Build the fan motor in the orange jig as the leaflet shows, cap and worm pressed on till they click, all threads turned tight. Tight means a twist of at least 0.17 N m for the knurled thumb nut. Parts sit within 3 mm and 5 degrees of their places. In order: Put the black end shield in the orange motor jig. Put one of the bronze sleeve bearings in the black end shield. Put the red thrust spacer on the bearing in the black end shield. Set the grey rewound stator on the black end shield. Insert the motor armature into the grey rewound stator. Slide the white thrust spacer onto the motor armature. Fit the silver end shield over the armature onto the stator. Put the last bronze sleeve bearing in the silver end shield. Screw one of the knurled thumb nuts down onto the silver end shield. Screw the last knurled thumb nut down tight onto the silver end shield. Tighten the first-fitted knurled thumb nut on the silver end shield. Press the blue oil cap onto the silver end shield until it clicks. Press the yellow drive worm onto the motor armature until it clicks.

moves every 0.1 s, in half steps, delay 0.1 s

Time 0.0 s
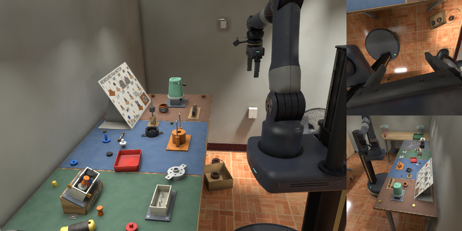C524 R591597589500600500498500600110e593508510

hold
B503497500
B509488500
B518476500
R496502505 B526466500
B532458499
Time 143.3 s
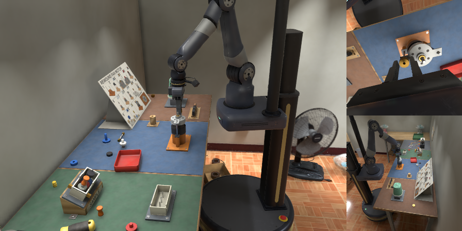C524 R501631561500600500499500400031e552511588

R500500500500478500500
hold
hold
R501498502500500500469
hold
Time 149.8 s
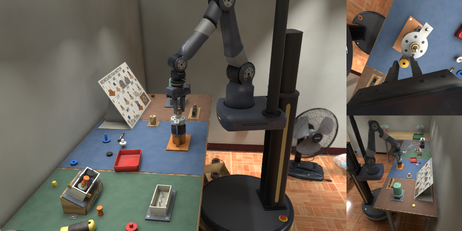C524 R501631561500600500432500426032e552511588

R501500502500390500500
R501500502500390500500
R501500502500398500500
R501498502500438500500
R501498502500478500500
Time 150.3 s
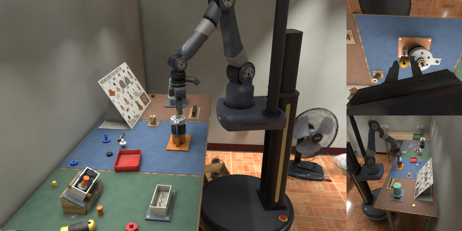C524 R501632561501600500523500403032e552511588

hold
hold
R500500503498500501468
hold
hold
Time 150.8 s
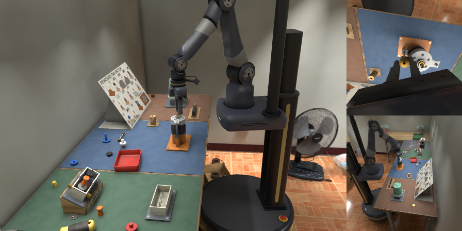C524 R501631561500600500528500404027e552511588

hold
R501498502500508500500
R501498502500548500500
R501500502500588500500
R501500502500606500500
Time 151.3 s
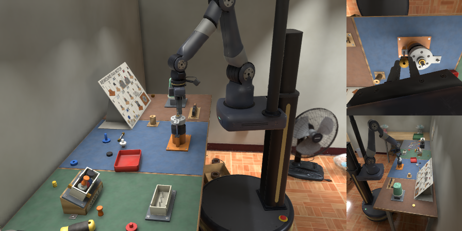C524 R501631561500600500503500400024e552511588

R501498502500610500500
R501498502500610500500
R501500502500610500500
R500500500500610500500
R500500500500612500500
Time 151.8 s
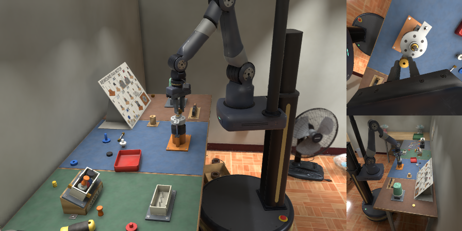C524 R501632561500600500416500446024e552511588

R500500500498612501500
R500498500498610501500
R500498500498612501500
R498500501498612501500
R498500501498610501500
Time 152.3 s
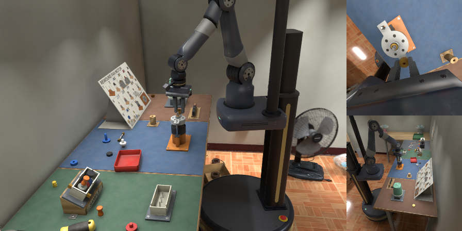C524 R501632561500600500412500547024e552511588

R497500500498610501500
R497500500498610501500
R497498500498612501500
R498498501498610501500
R497500502498610501500
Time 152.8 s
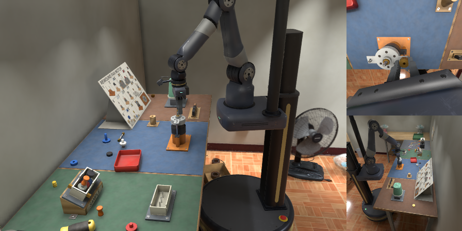C524 R501632561501600500496500600024e552511588

R497500502498610501500
R497500502500610503500
R497498502500610503500
R497498502498610501500
R498498504498612501500
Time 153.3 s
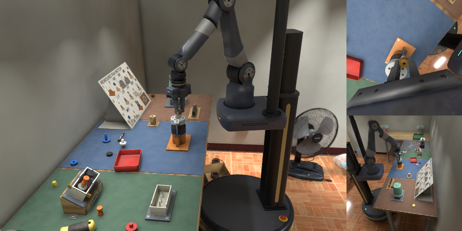C524 R501632561501600500585499553024e552511588

R498498504501610502500
R498500504501610502500
R500500503500610500500
R500498503498610501500
R500498503500604503510
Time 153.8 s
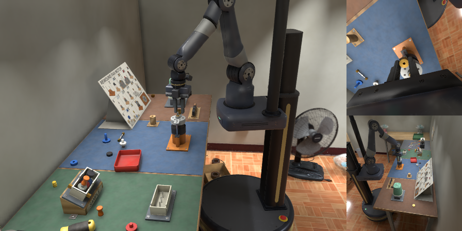C524 R501632561501600500589500454024e552511588

R500498503500564500508
R500500503500522500500
R501500502
R501500502500492500500
R501498502500454500500
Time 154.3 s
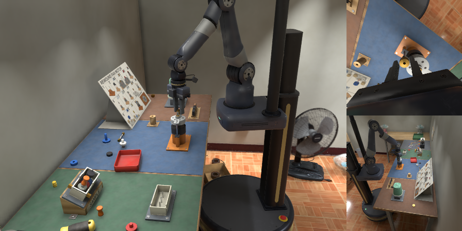C524 R501632561500600500564500423032e552511588

R501498502500412500500
R501500502500394500500
R501500502500392500500
R501500502500390500500
R501498502500388500500
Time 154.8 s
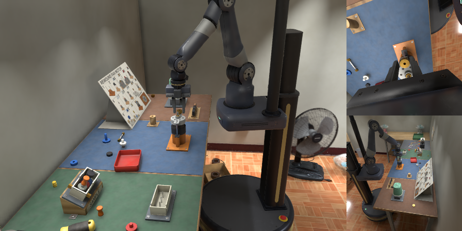C524 R501632561500600500600500498032e552511588

R501498502500390500500
R501498502500390500500
R501500502500390500500
R501500502500390500500
R501500502500390500500
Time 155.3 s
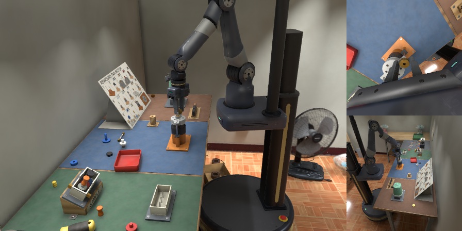C524 R501632561500600500552500586032e552511588

R501498502500390500500
R501498502500390500500
R498500501501390502500
R498500501501390502500
R501500502500390500500
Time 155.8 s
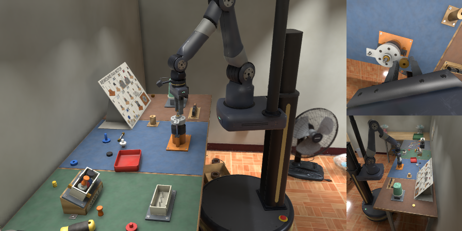C524 R501632561500600500453500588032e552511588

R501498502502390499500
R501498502502390499500
R501500502500392500500
R501500502500390500500
R501498502500390500500
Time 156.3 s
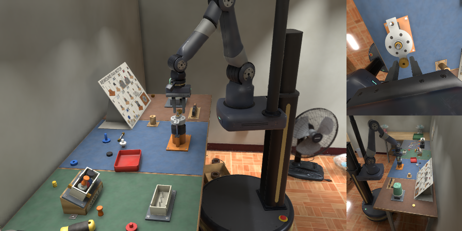C524 R501632561500600500401500514032e552511588

R501498502500396500500
R501500502500436500500
R501500502500478500500
hold
hold
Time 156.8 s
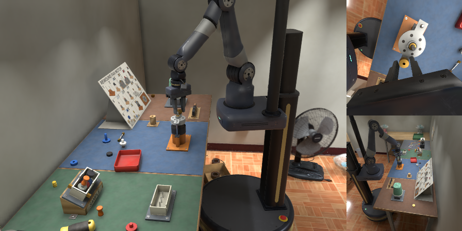C524 R501632561500600500415500447032e552511588

R500498500500500500468
hold
hold
R498500501
R498500501498508501500
R498500501498544501500
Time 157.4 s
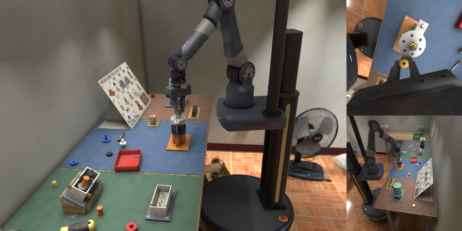C524 R501632561501600500416501446024e552511588

R498500501498580501500
R498500501498598501500
R498500501500602503500
R498500501501602502500
R498500501500598500500
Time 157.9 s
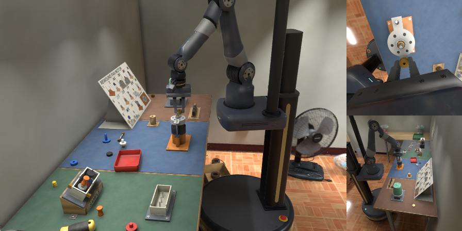C524 R501632561500600500401500513024e552511588

R498500501498572501500
R498500501498548501500
R498500501498538501500
R498500501500534500500
R498500501500534500500
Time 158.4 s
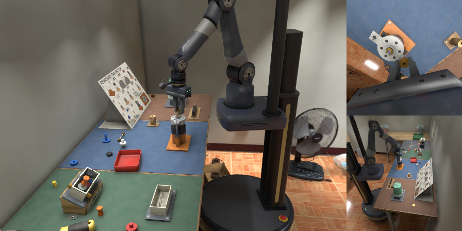C524 R501632561500600500425500566024e552511588

R498500501498536501500
R498500501498542501500
R498500501500546500500
R498500501500550500500
R498500501500552500500
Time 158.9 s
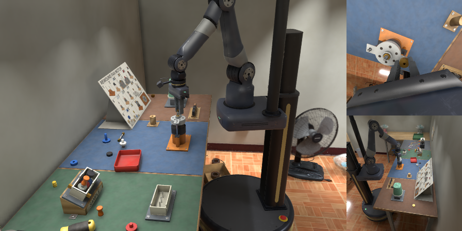C524 R501632561501600500457500590024e552511588

R498500501500552503500
R498500501500550503500
R498500501500550500500
R498500501500550500500
R498500501500552500500
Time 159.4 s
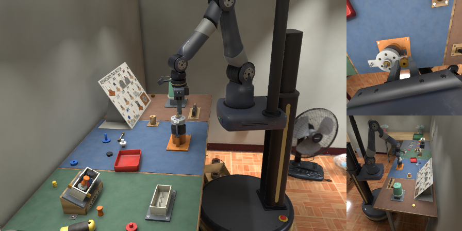C524 R501632561500600500503500600024e552511588

R498500501500552500500
R498500501498552501500
R498500501500552503500
R498500501500552500500
R498500501500550500500
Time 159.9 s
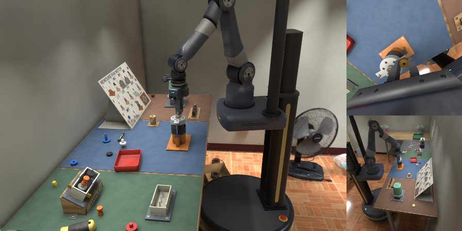C524 R501632561500600500549500587024e552511588

R498500501500540500500
R498500501501530502500
R498500501501518502500
hold
hold
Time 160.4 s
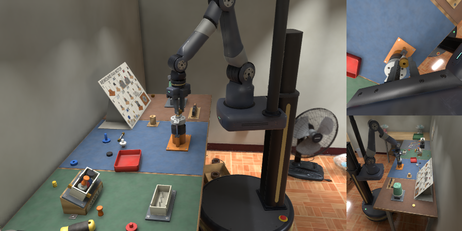C524 R501632561500600500575499567024e552511588

R498500501498500501510
hold
R501500502500500500500
hold
hold
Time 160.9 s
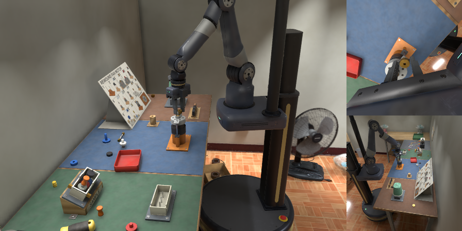C524 R501632561500600500575500566034e552511588

hold
R501476504
R500454510500500500525
R493452535500498500500
R482466562500494500500
R475488586500492500500
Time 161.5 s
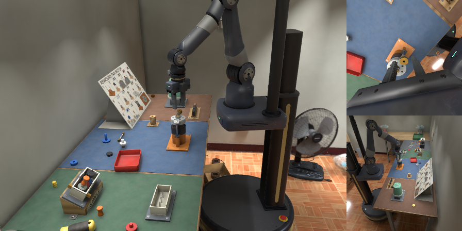C524 R500625564500600500575500567045e556509592

R472506598500488500500
R471514604500486500500
R470518607503486500500
R470520607503486500500
R469520605500486500500
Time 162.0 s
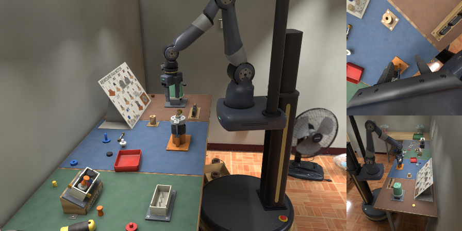C524 R492625590500600500567500574059e554509599

R469520605500486500500
R472520606503486500500
R472518606503486500500
R470518607503486500500
R469520605501486502500
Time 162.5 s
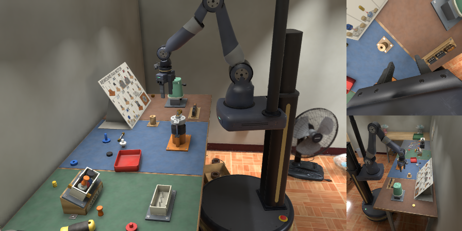C524 R484631619500600499556500583059e544513609

R469520605501486502500
R472520606502486499500
R471518604502486499500
R471518604501486502500
R471518604501486502500
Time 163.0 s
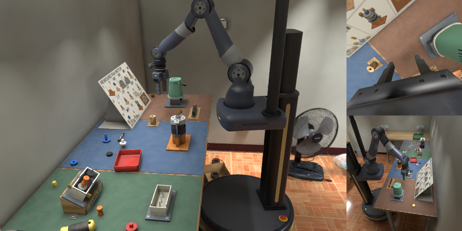C524 R476636647501600500545500589059e534520623

R472518603503486500500
R471518604502486499500
R471518601500486500500
R472518603501486502500
R472518603501486502500
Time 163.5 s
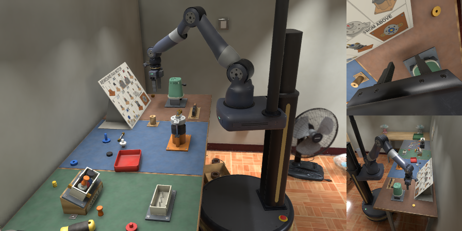C524 R469641673501600500534500594059e525533639

R472516603500488500500
R471518604502488499500
R471522601503486500500
R475534586501488502500
R481546570501492502500
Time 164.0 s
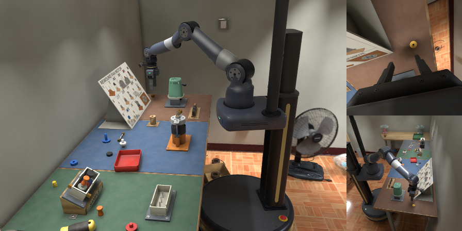C524 R460647705501600500520500598059e518553655

R488544542
R495532518
R500514503
hold
R500498497
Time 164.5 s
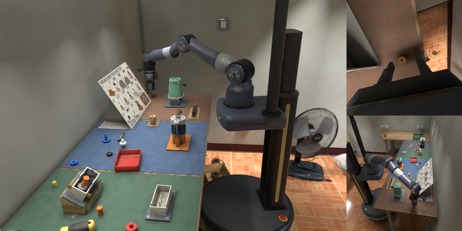C524 R457657715500600500516500599059e515569662

hold
hold
hold
R503496498500498500500
R504496495
hold
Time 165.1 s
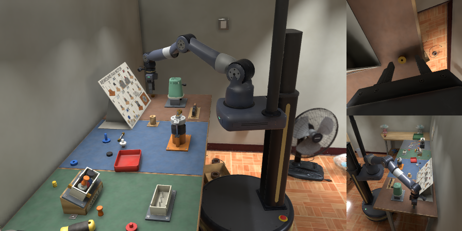C524 R457657715500600500515500599059e515568661

hold
hold
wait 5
R504518492500500500486
R507538485
R505538489
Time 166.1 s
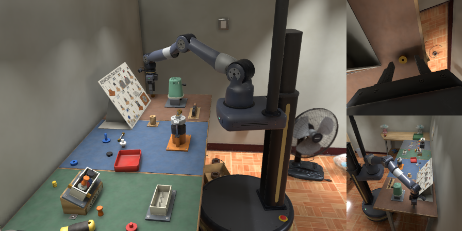C524 R457658714500600500515500599057e515568661

R502526496
R502514499
hold
hold
R502496499501500502460
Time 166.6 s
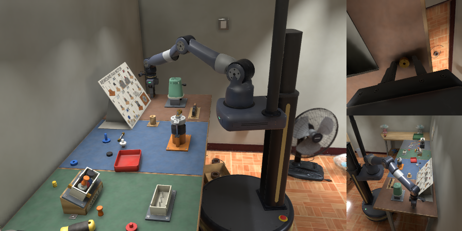C524 R458665713500600500515500599045e515570661

R502498499501500502460
R502498499500500500460
hold
hold
hold
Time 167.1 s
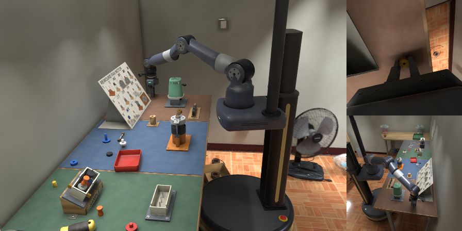C524 R458665713500600500515500599024e515570661

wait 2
R502474499
R502446496
R506422481500498500500
R513414459500494500500
R517422434500484500500
R521440415500472500500
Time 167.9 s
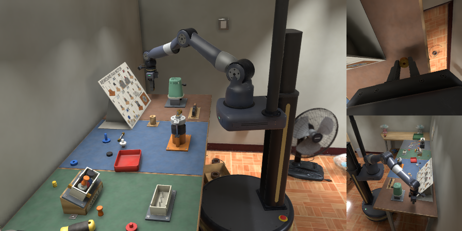C524 R458653710500600500514500599024e517557657

R524458402500464500500
R525470397499460498500
R525478397499458498500
R526482394499456498500
R526484394500456500500
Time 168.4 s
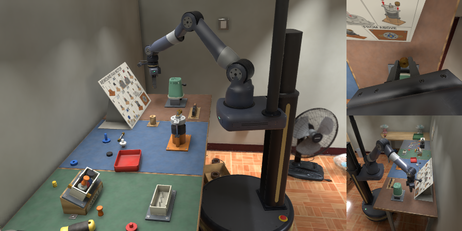C524 R464640683500600500480500598024e524536642

R526484394500458500500
R525484397497458500500
R525484397497458500500
R527484396500458500500
R526484394500458500500
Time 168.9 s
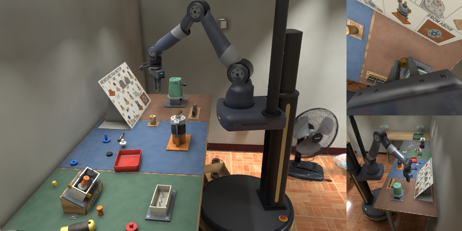C524 R471635654500600500442500582024e531523626

R525484397499458498500
R524484395499458498500
R525486397498458501500
R525486397498458501500
R525484397499458498500
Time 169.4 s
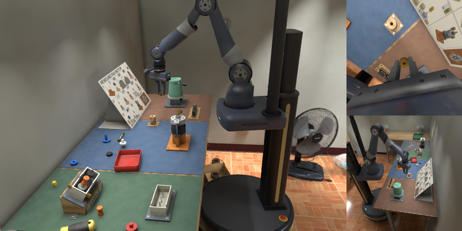C524 R478632625500600500415500552024e539515612

R526484394499456498500
R525484397498458501500
R524484395498458501500
R524484395499458498500
R526486394499456498500
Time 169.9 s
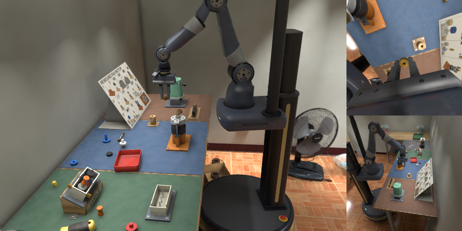C524 R484628599499600500402499518024e547511601

R525484397498458501500
R525484397500458500500
R525484397499458498500
R523486398499458498500
R522484396497458500500
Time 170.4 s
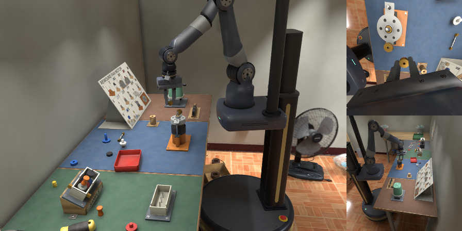C524 R491623567500600501404500473024e551511591

R523486398497460500500
R522494406500468500500
R518504421500476500500
R511516453497486500500
R505522482
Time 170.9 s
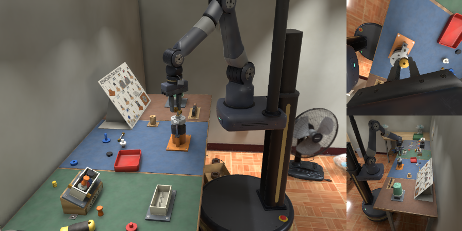C524 R496621542500600501417500444024e551513582

R500516497
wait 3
R501498502
hold
R501498504
hold
